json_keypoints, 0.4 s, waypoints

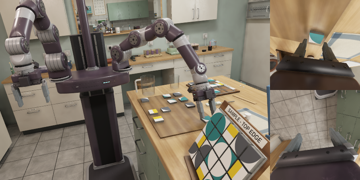R 424 -243 232, 0 0 -100, 0 100 0, 94. L 496 516 45, 40 2 -91, -6 100 -1, 54. Base. Camera 1226 29 515, -92 18 -35, 22 97 -9
{"right": {"points": [424.4, -242.7, 351.6, 424.1, -299.8, 231.7, 424.1, -185.8, 231.6]}, "left": {"points": [447.0, 513.8, 154.7, 493.6, 552.8, 44.8, 497.7, 478.9, 45.2]}, "base": [0.0, 0.0, 0.000]}

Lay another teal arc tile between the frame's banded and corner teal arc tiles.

{"right": {"points": [424.3, -242.7, 351.7, 424.0, -299.7, 231.7, 424.0, -185.7, 231.7]}, "left": {"points": [446.9, 512.9, 143.4, 493.4, 552.0, 33.5, 497.5, 478.1, 33.9]}, "base": [-0.1, 0.0, 0.000]}
